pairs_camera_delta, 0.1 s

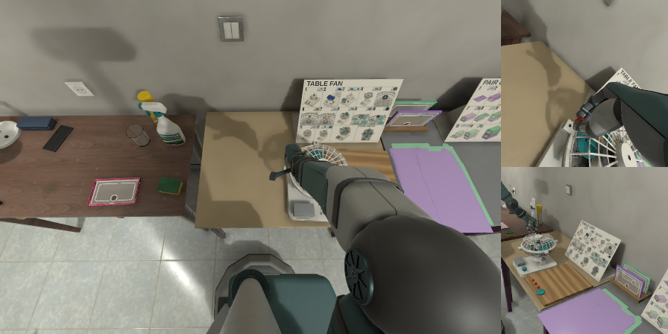R 139 -10 748, 2 40 91, 4 -91 40, 6, tips 15 35 125, 21 58 126, 4 55 125. Base. Head 90 65. Camera 884, 0 -42 -91

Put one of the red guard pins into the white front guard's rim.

position x=+0 y=+5 z=+9 rotation rx=+1.7 ry=+0.0 rz=+0.0 grip=-6 thumb thumb_x=+0 thumb_y=+12 thumb_z=-4 index index_x=-1 index_y=-10 index_z=-3 middle middle_x=+0 middle_y=-4 middle_z=-2 | base forward=+0 left=+0 turn_left=+0.0
